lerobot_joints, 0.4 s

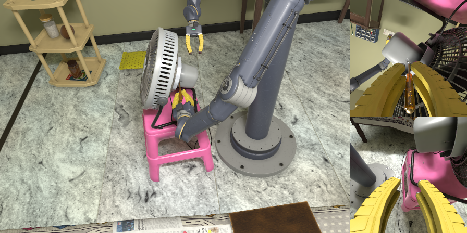R joints 57 51 -123 95 -11 20 -143, 370 -202 658, 0 77 -64, 100 0 0, 35. L joints 33 31 -87 48 -27 85 37, 459 136 660, 3 -100 -2, 90 3 -44, 10. Camera 424 1111 1589, 6 -67 -74, -100 2 -10
{"right_j1.pos": 56.9, "right_j2.pos": 50.5, "right_j3.pos": -123.3, "right_j4.pos": 94.5, "right_j5.pos": -11.3, "right_j6.pos": 19.9, "right_j7.pos": -143.4, "right_grip.pos": 31, "left_j1.pos": 33.2, "left_j2.pos": 31.0, "left_j3.pos": -87.2, "left_j4.pos": 47.5, "left_j5.pos": -26.6, "left_j6.pos": 84.9, "left_j7.pos": 36.7, "left_grip.pos": 9}

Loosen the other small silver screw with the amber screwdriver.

{"right_j1.pos": 56.9, "right_j2.pos": 50.5, "right_j3.pos": -123.3, "right_j4.pos": 94.5, "right_j5.pos": -11.3, "right_j6.pos": 19.9, "right_j7.pos": -143.4, "right_grip.pos": 31, "left_j1.pos": 38.1, "left_j2.pos": 33.1, "left_j3.pos": -99.4, "left_j4.pos": 52.4, "left_j5.pos": -15.8, "left_j6.pos": 82.3, "left_j7.pos": 84.7, "left_grip.pos": 0}
